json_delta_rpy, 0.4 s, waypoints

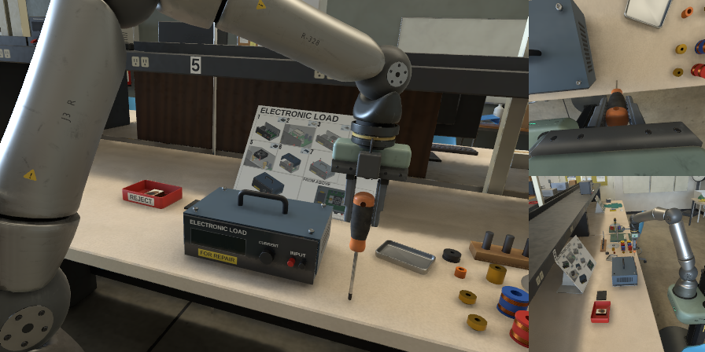R 355 -366 164, 0 -1 -100, -2 -100 1, 32. Base. Camera -194 -362 388, 91 28 -30, 31 -95 6

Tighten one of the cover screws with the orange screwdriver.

{"arm": {"position": {"x": 0.3, "y": 0.0, "z": 54.2}, "rotation": {"roll": 0.0, "pitch": 0.1, "yaw": 0.0}, "grip": 0.20}, "base": {"forward": -0.1, "left": 0.0, "turn_left": 0.0}}
